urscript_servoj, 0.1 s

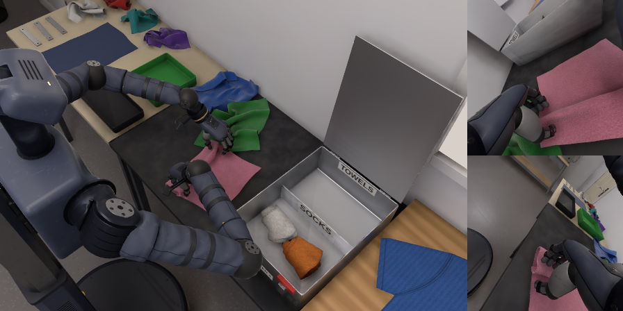R joints 50 38 -81 113 63 -51 -15, 374 -16 838, 0 0 -100, 7 100 0, 37, tips 15 21 124, 21 72 125, 4 73 125, -13 73 122, -27 75 110. L joints 65 27 -88 78 82 -42 -20, 572 29 838, 0 0 -100, -40 91 0, 37, tips 15 -21 125, 21 -73 125, 4 -72 125, -12 -73 122, -28 -75 110. Torso joints 737. Base. Camera -37 -738 2062, 41 46 -79, 73 -68 -1
servoj([0.8643, 0.6641, -1.4224, 1.9759, 1.1055, -0.8850, -0.2686]) # right
rq_move(158) # right
set_thumb([0.015, 0.021, 0.124]) # right
set_index([0.021, 0.072, 0.125]) # right
set_middle([0.004, 0.073, 0.125]) # right
set_ring([-0.013, 0.073, 0.122]) # right
set_little([-0.027, 0.075, 0.110]) # right
servoj([1.1378, 0.4707, -1.5272, 1.3537, 1.4384, -0.7253, -0.3556]) # left
rq_move(158) # left
set_thumb([0.015, -0.021, 0.125]) # left
set_index([0.021, -0.073, 0.125]) # left
set_middle([0.004, -0.072, 0.125]) # left
set_ring([-0.012, -0.073, 0.122]) # left
set_little([-0.028, -0.075, 0.110]) # left
set_torso([0.737])
set_base([0.000, 0.000, 0.0000])

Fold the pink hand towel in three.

servoj([0.8732, 0.6717, -1.4165, 1.9914, 1.1132, -0.8957, -0.2626]) # right
set_index([0.020, 0.073, 0.125]) # right
servoj([1.1474, 0.4725, -1.5240, 1.3646, 1.4361, -0.7350, -0.3435]) # left
set_index([0.021, -0.072, 0.125]) # left
set_middle([0.004, -0.073, 0.125]) # left
set_ring([-0.012, -0.073, 0.121]) # left
set_little([-0.028, -0.074, 0.110]) # left
set_base([0.000, 0.000, -0.0001])
